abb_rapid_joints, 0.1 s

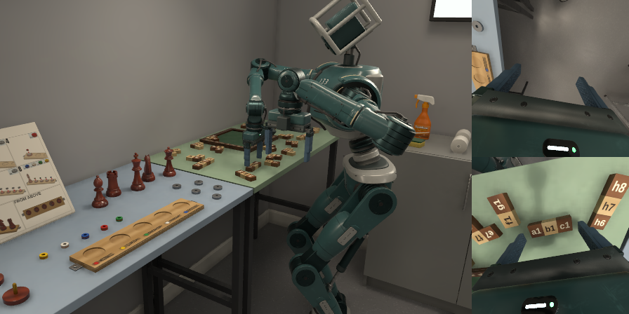R joints 100 16 -114 110 -88 67 -65, 365 -24 839, 1 -1 -100, 41 91 -1, 103. L joints 117 102 -91 125 -80 113 -95, 266 439 1013, 0 1 -100, -86 50 0, 110. Torso joints 345. Base. Camera 353 1590 1373, 5 -95 -31, -100 -6 2
T_ROB_R: MoveAbsJ [99.8,16.4,-114.0,109.9,-88.4,67.5,-64.5], vmax, fine, tool0;
T_ROB_R: g_MoveTo 103.4;
T_ROB_L: MoveAbsJ [116.6,102.2,-91.4,125.3,-80.2,113.4,-95.1], vmax, fine, tool0;
T_ROB_L: g_MoveTo 110.0;
Set_torso [345.4];
Set_base [0.0,0.0,0.0];

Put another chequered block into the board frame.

T_ROB_R: MoveAbsJ [98.4,16.0,-114.9,109.4,-89.9,66.6,-64.2], vmax, fine, tool0;
Set_base [-0.1,0.0,0.0];
